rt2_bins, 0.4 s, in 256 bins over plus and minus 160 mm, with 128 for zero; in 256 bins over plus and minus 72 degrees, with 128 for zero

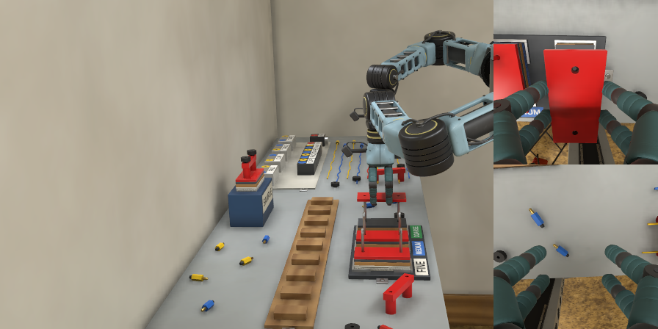R 384 -226 133, 0 0 -100, -4 -100 0, 61, tips 19 -38 131, 19 39 131, -19 38 131, -19 -39 131. L 391 74 103, 0 0 -100, 0 -100 0, 50, tips 19 33 131, 19 -34 131, -19 -34 131, -19 33 131. Base. Camera 386 1715 596, 19 -95 -24, -98 -18 -6

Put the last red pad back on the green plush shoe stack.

0 128 128 128 128 128 128 116 128 128 128 128 128 128 128 128 128 128 128 128 128 128 127 128 128 128 174 128 128 128 128 128 128 128 128 128 128 128 128 128 128 128
